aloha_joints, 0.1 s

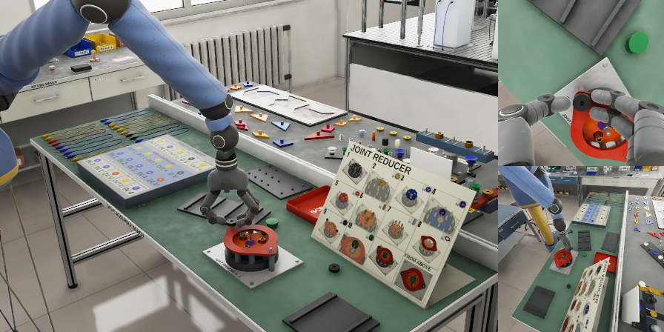R joints 32 126 -82 113 -39 12 159, 175 -865 76, 0 0 -100, 28 -96 0, 30, tips 0 -27 159, 15 25 160, -15 25 160. Torso joints 692. Base. Camera -1157 -1422 905, 85 32 -41, 32 -94 -6
[0.559, 2.192, -1.439, 1.977, -0.682, 0.203, 2.782, 0.20, 0.000, -0.027, 0.159, 0.015, 0.025, 0.160, -0.015, 0.025, 0.160, 0.692, 0.000, 0.000, 0.000]

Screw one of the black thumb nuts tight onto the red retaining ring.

[0.516, 2.196, -1.428, 1.977, -0.648, 0.213, 2.519, 0.20, 0.000, -0.027, 0.159, 0.015, 0.025, 0.160, -0.015, 0.025, 0.160, 0.692, 0.000, 0.000, 0.000]
